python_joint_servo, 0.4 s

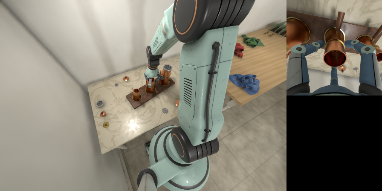R joints 9 23 116 1 38 -90, 426 -70 125, -1 0 -100, 17 99 0, 64, tips 0 -39 146, 35 20 146, -35 20 146. Torso joints 315. Base. Camera 30 181 701, 47 -22 -86, -42 -91 0
arm.servo_j([0.161, 0.393, 2.018, 0.017, 0.658, -1.579])
arm.gripper.move(0.064)
arm.move_thumb(0.000, -0.039, 0.146)
arm.move_index(0.035, 0.020, 0.146)
arm.move_middle(-0.035, 0.020, 0.146)
torso.move(0.315)
base.move(0.000, 0.000, 0.000)

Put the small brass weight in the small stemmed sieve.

arm.servo_j([0.162, 0.324, 1.993, 0.015, 0.753, -1.577])
arm.gripper.move(0.065)
arm.move_thumb(0.000, -0.039, 0.147)
arm.move_index(0.035, 0.021, 0.146)
arm.move_middle(-0.035, 0.021, 0.146)
